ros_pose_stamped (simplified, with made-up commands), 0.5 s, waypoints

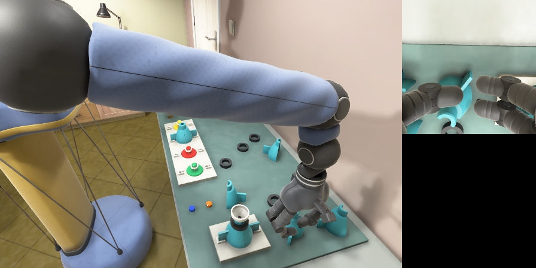R 819 -633 101, 0 1 -100, -100 -6 0, 13, tips 0 -18 159, 15 17 160, -15 17 160. Base. Camera 551 -953 668, 9 81 -58, 99 -16 -6
pose: {position: {x: 0.8190, y: -0.6330, z: 0.1012}, orientation: {x: -0.727, y: 0.686, z: 0.002, w: 0.002}}
gripper: {position: 0.0129}
thumb: {thumb_x: 0.0000, thumb_y: -0.0183, thumb_z: 0.1586}
index: {index_x: 0.0152, index_y: 0.0170, index_z: 0.1598}
middle: {middle_x: -0.0152, middle_y: 0.0171, middle_z: 0.1599}
base: {forward: 0.0000, left: 0.0000, turn_left: 0.000}

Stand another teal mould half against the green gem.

pose: {position: {x: 0.8192, y: -0.6326, z: 0.0506}, orientation: {x: -0.725, y: 0.689, z: -0.001, w: 0.001}}
gripper: {position: 0.0111}
thumb: {thumb_x: 0.0000, thumb_y: -0.0159, thumb_z: 0.1586}
index: {index_x: 0.0152, index_y: 0.0152, index_z: 0.1599}
middle: {middle_x: -0.0152, middle_y: 0.0152, middle_z: 0.1599}
